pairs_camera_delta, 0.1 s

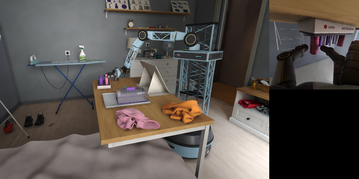R -309 -154 1726, -72 33 -61, 68 22 -70, 40, tips 0 -32 176, 30 121 161, 0 31 178, -30 122 159. Base. Camera 1223, 0 -95 -30

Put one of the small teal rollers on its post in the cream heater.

position x=+0 y=-2 z=-2 grip=-1 thumb thumb_x=+0 thumb_y=+0 thumb_z=+0 index index_x=+0 index_y=+3 index_z=-3 middle middle_x=+0 middle_y=-1 middle_z=+0 ring ring_x=+0 ring_y=+2 ring_z=-1 | base forward=+0 left=+0 turn_left=+0.0
